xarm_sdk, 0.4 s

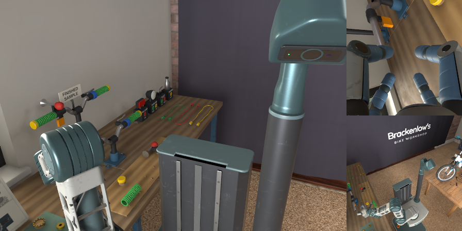R -255 -499 961, -67 -44 -60, 71 -15 -69, 57, tips 0 -38 157, 38 0 158, 0 38 158, -38 0 158. Base. Camera 381 168 1570, -83 -38 -42, -41 91 -2
arm.set_servo_cartesian([-255.0, -499.2, 961.0, -131.0, 24.5, 103.3])
arm.set_gripper_position(302)
arm.move_thumb(0.0, -38.0, 157.4)
arm.move_index(37.7, 0.0, 157.7)
arm.move_middle(0.0, 37.9, 157.5)
arm.move_ring(-37.6, 0.0, 157.7)
base.move(0.0, 0.0, 0.0)

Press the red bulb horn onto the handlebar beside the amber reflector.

arm.set_servo_cartesian([-242.2, -458.5, 968.0, -152.3, 12.8, 106.6])
arm.set_gripper_position(300)
arm.move_thumb(0.0, -37.4, 157.4)
arm.move_middle(0.0, 37.2, 157.4)
arm.move_ring(-37.7, 0.0, 157.7)
